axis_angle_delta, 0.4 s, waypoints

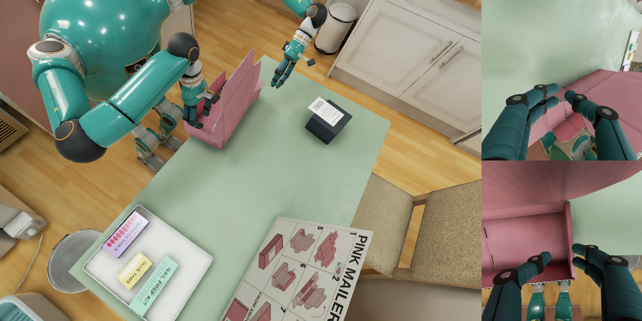R 480 -87 108, 16 -1 -99, 3 -100 1, 31, tips 0 -25 145, 12 23 146, -12 24 146. L 599 202 101, -8 -62 -78, -7 -78 63, 8, tips 0 13 146, 12 -12 146, -12 -12 146. Base. Camera 764 -424 717, -15 41 -90, 84 53 10

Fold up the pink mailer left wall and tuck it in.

right position: 0.3 4.6 -2.1; rotation: -0.56 -0.82 0.06 5.8; gripper: 3.3; thumb: 0.0 -0.1 0.0; index: 0.0 0.1 0.1; middle: 0.0 0.1 0.0
left position: 1.3 -3.7 -3.0; rotation: -0.68 0.07 -0.73 16.3; thumb: 0.0 0.0 0.0; index: 0.0 0.0 0.0; middle: 0.0 -0.1 0.0
base: 0.0 0.0 0.0
